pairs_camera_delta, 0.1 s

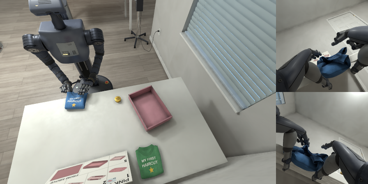R -538 18 1000, 49 77 -41, 5 -50 -86, 96, tips 15 -12 123, 24 101 126, 6 106 125, -10 40 66, -22 39 60. L -450 22 1011, -17 96 -22, -9 21 97, 96, tips 15 12 123, 21 -105 124, 4 -106 125, -13 -107 122, -28 -101 104. Base. Camera 1677, 5 -53 -85

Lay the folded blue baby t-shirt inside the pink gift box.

R: position x=+3 y=+8 z=-6 rotation rx=+0.0 ry=+0.0 rz=+0.0 thumb thumb_x=+0 thumb_y=+0 thumb_z=+0 index index_x=+0 index_y=+4 index_z=-1 middle middle_x=+0 middle_y=+0 middle_z=+0 ring ring_x=+0 ring_y=+0 ring_z=+0 little little_x=+0 little_y=+0 little_z=+0 | L: position x=+3 y=+7 z=-5 rotation rx=-0.1 ry=+0.0 rz=+0.0 thumb thumb_x=+0 thumb_y=+0 thumb_z=+0 index index_x=+0 index_y=+0 index_z=+0 middle middle_x=+0 middle_y=+0 middle_z=+0 ring ring_x=+0 ring_y=+0 ring_z=+0 little little_x=-1 little_y=-3 little_z=-2 | base forward=+0 left=+0 turn_left=+0.0
